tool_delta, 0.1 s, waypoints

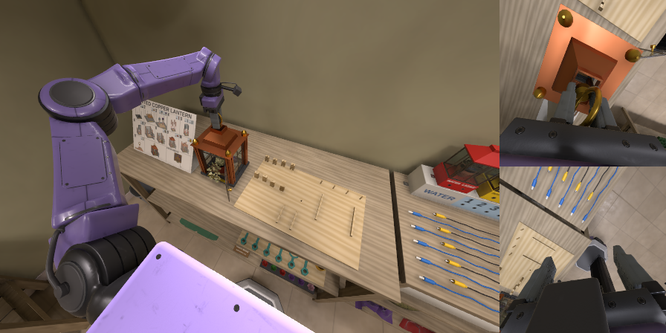R 612 293 82, 0 100 0, 32 0 -95, 94. L -130 401 565, 0 100 0, -18 -1 -98, 25. Base. Head 26 50. Camera 692, 0 77 64, 100 0 0

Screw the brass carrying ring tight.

R500500500500499498500 L500501500500500577475 B500500500 E499499
